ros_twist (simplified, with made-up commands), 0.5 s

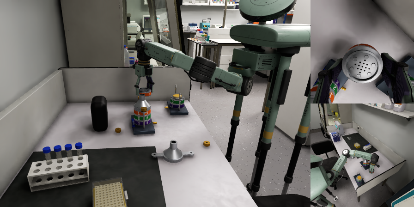R 713 -160 917, 1 0 -100, -87 -49 -1, 79. Base. Camera 957 966 1312, -25 -89 -38, -97 26 1

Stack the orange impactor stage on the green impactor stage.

twist: {linear: {x: -0.228, y: 0.035, z: 0.040}, angular: {x: 0.00, y: 0.00, z: 0.00}}
gripper: {position: 0.071}
cmd_vel: {linear: {x: 0.000, y: 0.000}, angular: {z: 0.000}}
